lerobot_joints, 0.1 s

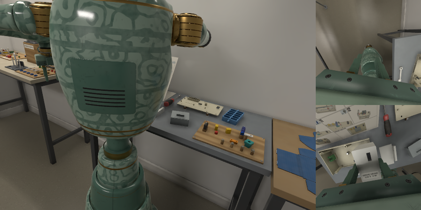R joints 86 28 -87 112 121 -114 155, 388 -83 1071, -1 -1 -100, -56 -83 1, 56. L joints 99 98 -113 138 104 -94 108, 254 387 1023, 0 0 -100, 61 -79 0, 38. Torso joints 427. Base. Camera -655 -142 1332, 91 -3 -42, 1 -100 7
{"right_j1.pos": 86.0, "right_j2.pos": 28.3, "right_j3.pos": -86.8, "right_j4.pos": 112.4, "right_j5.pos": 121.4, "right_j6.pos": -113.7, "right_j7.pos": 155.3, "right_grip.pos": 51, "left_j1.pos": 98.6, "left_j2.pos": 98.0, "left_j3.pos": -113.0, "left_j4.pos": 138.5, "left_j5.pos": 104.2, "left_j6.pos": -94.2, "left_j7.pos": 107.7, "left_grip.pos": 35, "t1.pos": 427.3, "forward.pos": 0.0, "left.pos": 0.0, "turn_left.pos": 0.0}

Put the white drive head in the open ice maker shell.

{"right_j1.pos": 80.3, "right_j2.pos": 24.8, "right_j3.pos": -87.8, "right_j4.pos": 108.1, "right_j5.pos": 113.6, "right_j6.pos": -110.8, "right_j7.pos": 152.9, "right_grip.pos": 42, "left_j1.pos": 98.6, "left_j2.pos": 97.9, "left_j3.pos": -113.0, "left_j4.pos": 138.7, "left_j5.pos": 104.2, "left_j6.pos": -94.2, "left_j7.pos": 108.0, "left_grip.pos": 35, "t1.pos": 427.4, "forward.pos": 0.0, "left.pos": 0.0, "turn_left.pos": 0.0}
